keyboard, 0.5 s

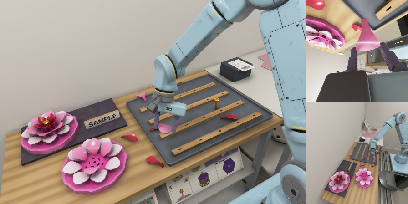R -21 478 527, -25 92 -32, 96 19 -20, 49. Base. Camera 615, -5 59 81, 100 8 0

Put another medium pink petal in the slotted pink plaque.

> a116 f3 s24 k8 e11 j2 x8
